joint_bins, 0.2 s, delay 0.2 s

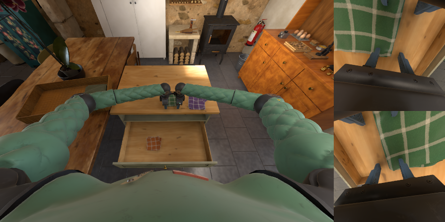R joints 58 33 -87 91 61 -73 -30, 755 -95 798, 4 4 -100, 100 2 4, 50. L joints 57 25 -87 88 58 -75 -24, 753 10 797, 5 -3 -100, -100 -1 -5, 51. Torso joints 853. Base. Head 0 55. Camera 139 -1 1600, 57 0 -82, 0 -100 0

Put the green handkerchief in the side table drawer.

128 128 128 127 128 129 127 117 127 128 128 127 128 129 127 118 128 128 128 128 128 128
